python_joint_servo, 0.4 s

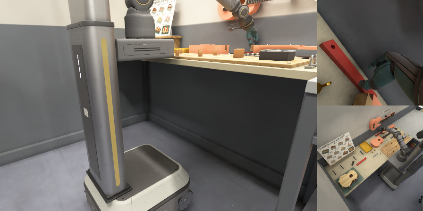R joints 16 62 -3 56 16 15 -34, 701 -196 851, 14 -24 -96, 99 0 14, 25, tips 13 13 105, 12 65 106, 5 36 62. Torso joints 526. Base. Camera -421 -731 877, 59 74 -32, 78 -62 -1
arm.servo_j([0.284, 1.089, -0.055, 0.984, 0.279, 0.257, -0.596])
arm.gripper.move(0.025)
arm.move_thumb(0.013, 0.013, 0.105)
arm.move_index(0.012, 0.065, 0.106)
arm.move_middle(0.005, 0.036, 0.062)
torso.move(0.526)
base.move(0.000, 0.000, 0.000)

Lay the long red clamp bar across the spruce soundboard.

arm.servo_j([0.285, 1.133, -0.052, 0.970, 0.276, 0.224, -0.601])
arm.move_thumb(0.013, 0.013, 0.104)
arm.move_index(0.013, 0.065, 0.106)
arm.move_middle(0.005, 0.037, 0.062)
